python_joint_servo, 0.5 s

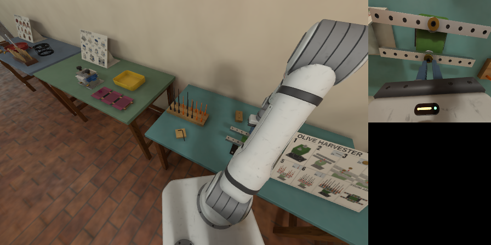R joints 43 28 122 -1 29 161, 382 -306 164, 1 -2 -100, 40 92 -1, 13. Torso joints 543. Base. Camera -1 140 808, 61 -7 -79, -12 -99 0
arm.servo_j([0.757, 0.488, 2.125, -0.016, 0.514, 2.811])
arm.gripper.move(0.013)
torso.move(0.543)
base.move(0.000, 0.000, 0.000)

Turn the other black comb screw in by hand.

arm.servo_j([0.779, 0.487, 2.130, -0.012, 0.515, 2.786])
arm.gripper.move(0.012)
